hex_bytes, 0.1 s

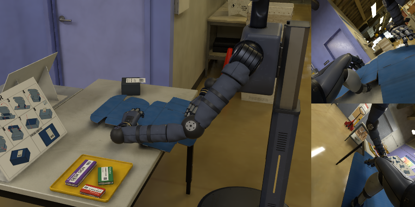R 201 795 1646, -33 92 -21, -37 -33 -87, 96, tips 15 -20 118, 21 112 121, 4 114 121, -13 115 117, -28 112 97. L -70 765 1568, 22 64 73, -19 77 -62, 61, tips 15 -8 124, 21 -84 125, 4 -85 125, -13 -85 122, -27 -88 109. Base. Camera 1572, 0 39 92, 100 -1 0

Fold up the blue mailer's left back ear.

7A881F73C8808487DE0008008008008008008008008008008008008008008008008008008008008008005E1800800800800800800800800800800800800800800800800800800
